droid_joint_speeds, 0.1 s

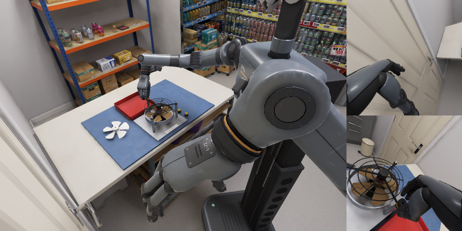R joints 28 54 -4 49 88 -87 -88, 532 -535 166, 0 0 -100, 42 91 0, 30, tips 17 23 123, 26 70 124, 6 70 124, -13 40 66. L joints -5 88 50 121 94 -97 28, 430 416 615, 0 0 -100, -100 0 0, 96, tips 17 13 122, 29 -106 123, 6 -107 125, -18 -107 121. Torso joints 862. Base. Camera 459 601 946, -6 -76 -65, -99 12 -5

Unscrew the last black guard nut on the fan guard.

[-0.76, 0.06, 0.36, 0.96, -0.03, 0.63, 1.14, 0.69, 0.000, 0.000, 0.000, 0.000, 0.000, 0.000, 0.000, 0.000, 0.000, 0.000, 0.000, 0.000, 0.00, -0.02, 0.03, 0.02, 0.00, -0.03, 0.01, 0.00, 0.000, 0.000, 0.000, 0.000, 0.000, 0.000, 0.000, 0.000, 0.000, 0.000, 0.000, 0.000, 0.000, 0.000, 0.000, 0.00]
